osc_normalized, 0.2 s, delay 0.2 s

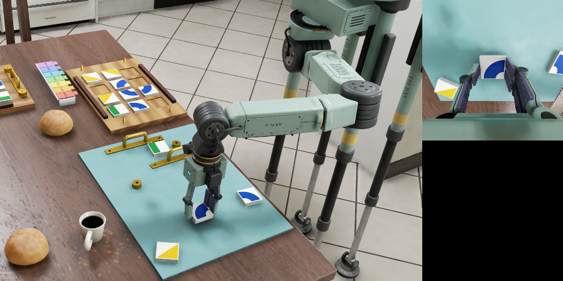R 721 225 44, 0 0 -100, -100 5 0, 49. Base. Camera 1369 1022 986, -51 -63 -59, -82 57 11

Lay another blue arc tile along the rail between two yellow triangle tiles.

[-0.022, -0.273, 0.047, 0.003, -0.004, 0.170, 0.28, 0.000, 0.000, 0.000]
